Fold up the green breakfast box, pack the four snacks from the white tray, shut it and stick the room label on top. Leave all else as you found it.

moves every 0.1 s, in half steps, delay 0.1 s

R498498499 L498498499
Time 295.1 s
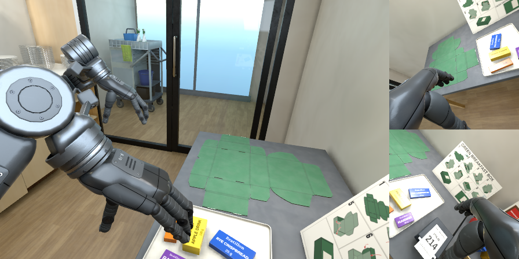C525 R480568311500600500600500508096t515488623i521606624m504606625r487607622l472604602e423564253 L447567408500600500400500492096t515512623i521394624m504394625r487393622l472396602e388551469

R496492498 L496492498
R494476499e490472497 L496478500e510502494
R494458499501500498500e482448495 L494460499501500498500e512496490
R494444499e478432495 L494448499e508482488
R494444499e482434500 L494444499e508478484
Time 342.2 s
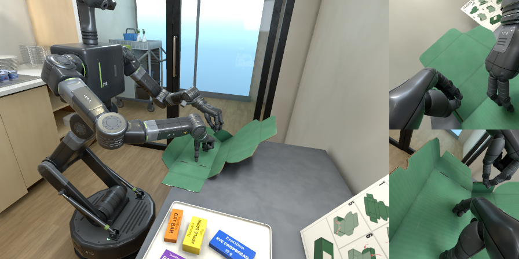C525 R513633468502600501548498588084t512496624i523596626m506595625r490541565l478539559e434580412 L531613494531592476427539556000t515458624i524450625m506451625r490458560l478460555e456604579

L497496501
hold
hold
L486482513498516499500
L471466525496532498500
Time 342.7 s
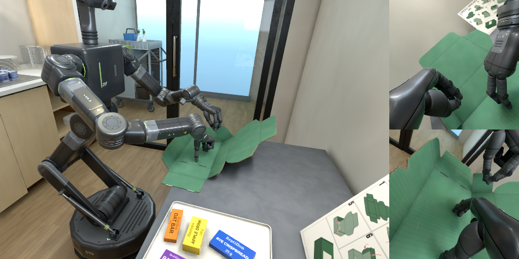C525 R513633468501600501548498588084t512496624i523596626m506595625r490541565l478539559e434580412 L530611495530592473431540560000t515458624i524450625m506451625r490458560l478460555e457602584

L466456534497540496500
L463460533497542496500
L461466536496542498500
L455478544496542498500
L444500561494540499500
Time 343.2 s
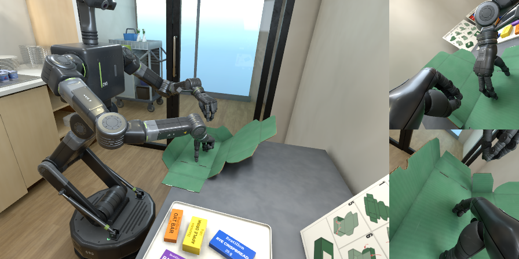C525 R513633468502600501548498588084t512496624i523596626m506595625r490541565l478539559e434580412 L521603503522590463454543578000t515458624i524450625m506451625r490458560l478460555e458593599

L432522575494540499500
L427534584496540500500
L424536585496542500500
L425536583496542500500
L427536579496540500500
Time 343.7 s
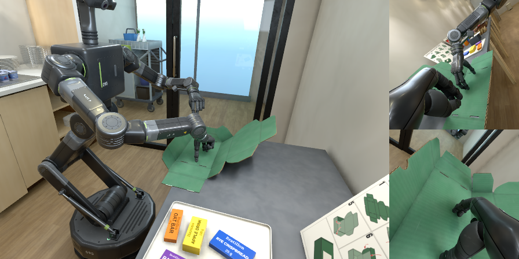C525 R513633468502600501548498588084t512496624i523596626m506594625r490541565l478539559e434580412 L503609523508588454485547587000t515458624i524450625m506451625r490458560l478460555e446587619

L441542571496536500500
L461552554496532500500
L499572524497524501500
L536582496499516502500
L558546480502514501500
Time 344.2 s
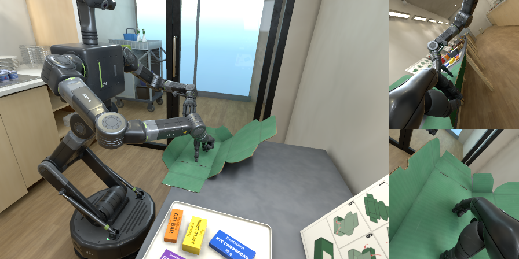C525 R513633468502600501548498588084t512496624i523596626m506594625r490541565l478539559e434580412 L494623536496586450508551586000t515458624i524450625m506451625r490458560l478460555e437589623

L562496476502514501500
L558466467503514499500
L550466456502514501500
L538470443503510499500
L527474435500506500500
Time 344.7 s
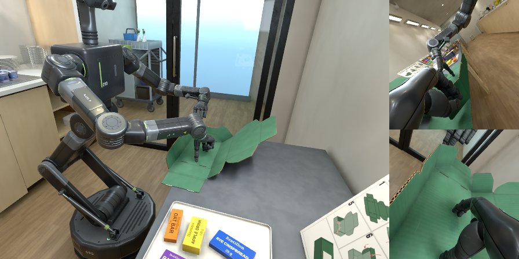C525 R513633468502600501548498588084t512496624i523596626m506594625r490541565l478539559e434580412 L509621527489586451518550584000t515458624i524450625m506451625r490458560l478460555e453593607

L506482431
L492490428e515504472
L474502433
L462508439
L447518450
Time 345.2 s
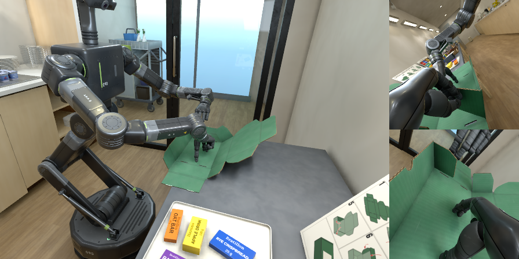C525 R513633468502600501548498588084t512496624i523596626m506594625r490541565l478539559e434580412 L506619509488587451520550584000t515459624i524450625m506451625r490458560l478460555e459595596

L444520464
L460516481
L488500494
L519464503
L537432510498498499500
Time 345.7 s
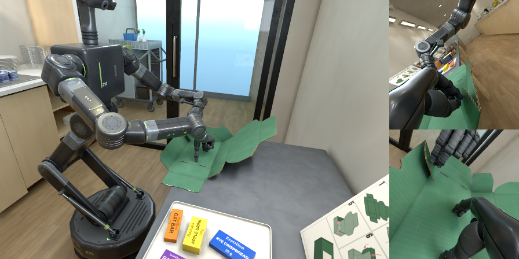C525 R513633468502600501548498588084t512496624i523596626m506594625r490541565l478539559e434580412 L500620504488586451520550584000t515458624i524450625m506451625r490458560l478460555e456597597

L553420523496494500500
L557426534493490501500
L561428539492488503500
L556434536492490503500e520468508
L535456523495494502500
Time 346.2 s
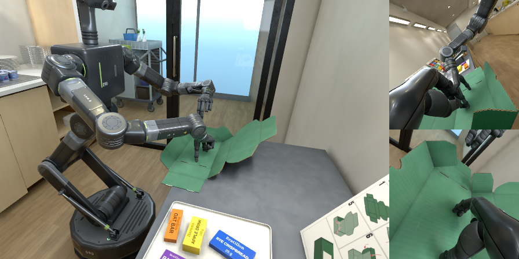C525 R513633468502600501548498588084t512496624i523596626m506594625r490541565l478539559e434580412 L515601512491583445512555582000t515458624i524450625m506451625r490458560l478460555e463589598

hold
hold
hold
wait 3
L497500501
hold
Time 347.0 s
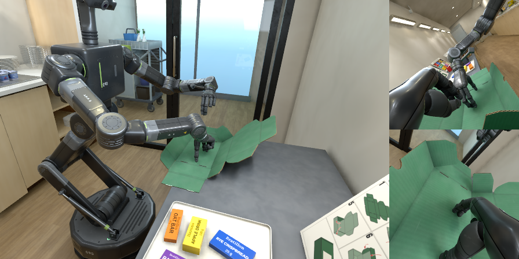C525 R513633468502600501548498588084t512496624i523596626m506594625r490541565l478539559e434580412 L517599513492583445512556582000t515458624i524450625m506451625r490458560l478460555e463588598

hold
hold
L493502544494494499500t500499500i499500500m501499500r500500501
L487508590487490500500t500507501i502490502m501491501r500500502l500500502
L481512614481488501500t500516501i502484501m500483501r500499503
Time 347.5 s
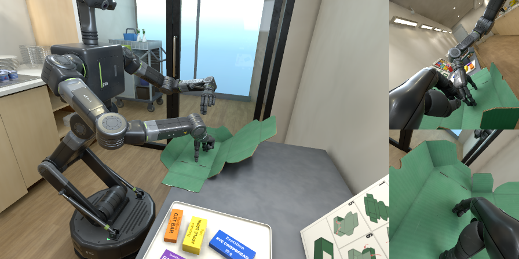C525 R513633468501600501548498588084t512496624i523596626m507594625r490541565l478539559e434580412 L516600522494580441509559580000t515460624i524447626m506448625r490459561l478460555e458589605

L479510613481488501500t500518500i500483500m500481500r500499503
L483512611483488502500i499486500r500500502l500500502
L489518604484490501500i499493499e446498547
L510544584488494501500r500501501
L533570562l501500501
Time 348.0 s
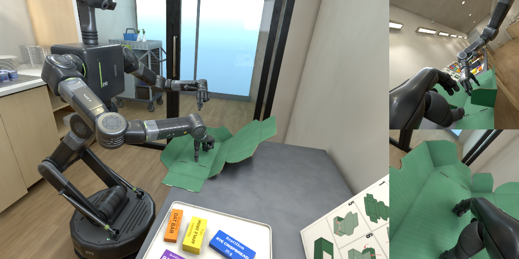C525 R513633468502600501548498588084t512496624i523596626m506594625r490541565l478539559e434580412 L513603547500571430501570571033t515477624i524429626m506429625r490458564l478460558e445591617

L545588544r500501501
L543588538r500501501
L526584523l500501501
L510576507
L500574496
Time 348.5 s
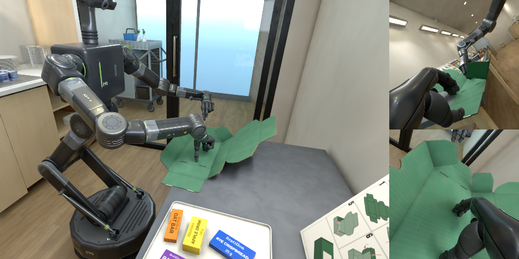C525 R513633468502600501548498588085t512495624i523596626m506594625r490541565l478539559e434580412 L522627557499570428501572570034t515478624i524428625m506429625r490460566l478461560e452594606

L497566489
L492546467l501500500
L489520443e486518493
L487492439500500500500
L489476452497500501500t500498500i500503500m500502500
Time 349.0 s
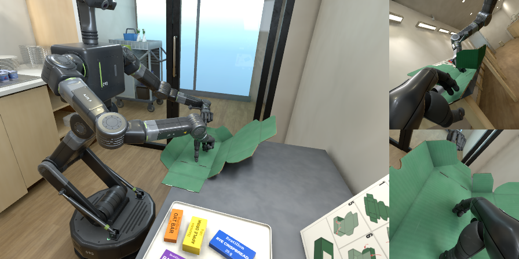C525 R513633468502600501548498588085t512495624i523596626m506594625r490541565l478539559e434580412 L520637549499570429501571570034t515478624i524428625m506429625r490460566l479461560e453597601

L496466473498502499500t500495499i499503499
L501466489t501487498i499506499m500505499r500500498l500500498
L505464498499504497500t502479494i499509498m499509497r500500497
L505466498499506497500t502480494i499509498m499509497r500500497l501500497
L505466496499510497500t501483494i499508498m500508497r500500497l501499497
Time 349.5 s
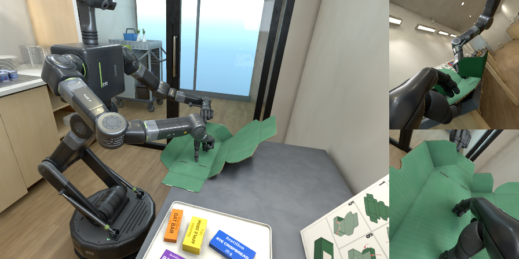C525 R513633468502600501548498588085t512495624i523596626m506594625r490541565l478539559e434580412 L520629545498570428504572569005t517459620i523439623m506438622r490460563l479461557e452597602

L504466493502514496500t500492497i499504499m500503499r500500497
L504466493503518495500t500490495i499505498m500505497r500500497l500500498
L504466493503518495500r500499497l500500498
L502468492505518496500t501485494i499511497m500512497l500500498
L503468490507516495500m500511497r500499497l500499498
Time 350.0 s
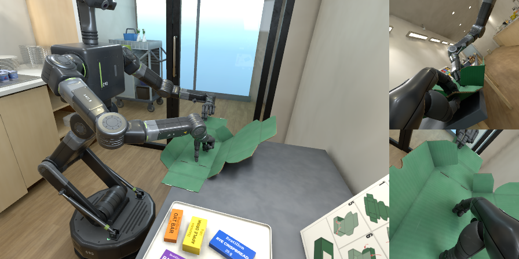C525 R513633468502600501548498588084t513496624i523596626m506595625r490541565l478539559e434580412 L521621542490571430517570569000t517455619i522441623m506441622r490459559l479460553e459592599

L503470490510516494500t501485493i499512497m499511497l500499498
L502472492510514494500t501481491i499512496m499511496r500499498
L501476494510514494500i499512496l500499499
L500478496510512494500t501479490i499513495m500511495r500498499
L497480489519508494500m499511495
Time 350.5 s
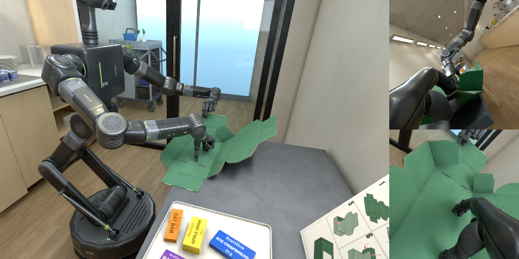C525 R513633468502600502548498588084t513497624i523596626m506596625r490541565l478539559e434580412 L521616540486577438529563572000t518456621i523443624m506444623r490458556l478458551e464588597

L494480481529506492500t501478489i498514495m499511495
L492478476536504492500e507476517
L490480472537504490500
L489486469537502490500
L489492465537502490500
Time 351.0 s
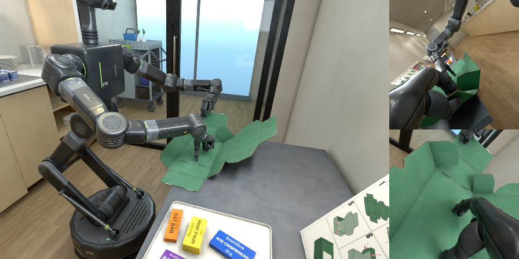C525 R513633468501600501548498588084t513497624i523596626m506596625r490541565l478539559e434580412 L520613536490591460536540584000t518457621i524444625m506445623r490457556l478458551e465584599

L489496465538500493500
L489500465536500492500
L491502475523500494500
L496502487
hold
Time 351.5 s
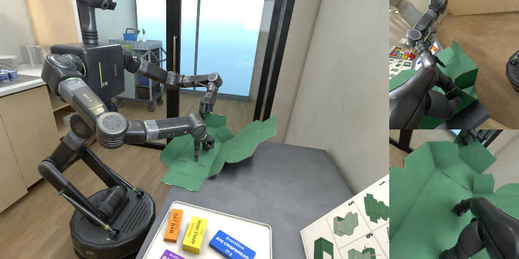C525 R513633468501600501548498588084t513497624i523596626m506596625r490541565l478539559e434580412 L518612531497599486538514591000t519456621i524444625m506444623r490457556l478458551e469580598

hold
L495504484514500498500
L491508470528500494500
L488512462536500492500
L489516465538500493500
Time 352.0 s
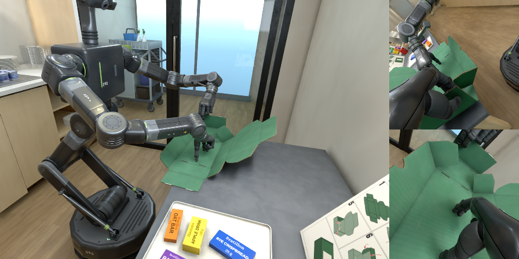C525 R513633468501600501548498588084t513497624i523596626m506596625r490541565l478539559e434580412 L517613528501600502539498592000t519456621i524444625m506444624r490457556l478458551e471578594

L489518465538500493500
L490518468534500491500
L493512478522500493500
L497502489505500498500
L499484497487498504500
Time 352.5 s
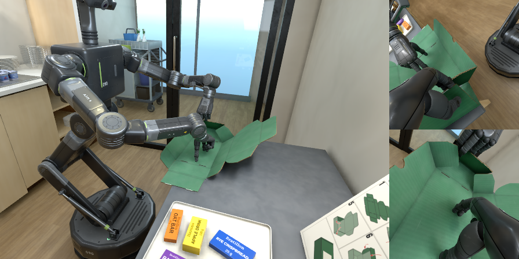C525 R513633468501600501548498588084t513497624i523596626m506596625r490541565l478539559e434580412 L515616523507597525538474589000t519455621i524444625m506444624r490457556l478458551e475576587

L502466501474500507500
L501458503469500508500
L499458497471500508500t499479489i497514493
L491464473489498503500
L481468445508500497500e519482467
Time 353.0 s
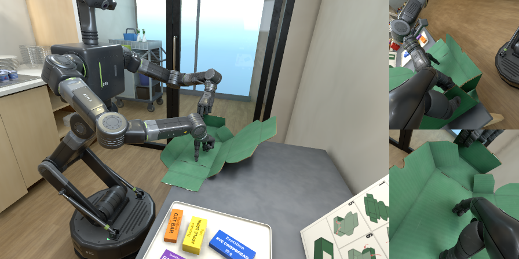C525 R513633468501600501548498588084t513497624i523596626m506596625r490541565l478539559e434580412 L515608522502600506538494592000t518455621i524444625m506444624r490457556l478458551e473576591

L476478424521500495500e528476447
L477490423525500495500
L476500424528500494500
L476504429526500493500
L485504451518498496500
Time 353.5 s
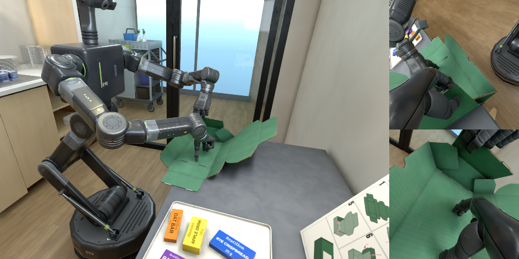C525 R513633468501600501548498588084t513497624i523596626m506596625r490541565l478539559e434580412 L509606504507596527538472588000t518455621i524443625m506444624r490457556l478458551e479571575

L495498484505498498500
Rt502501500 L508488524487500502500
L517482554475500505500t499484492i497511495m499509496
L520484565469498508500t500495498i499504499m500503499
L520488562469498508500t500501500i500499500m500499500
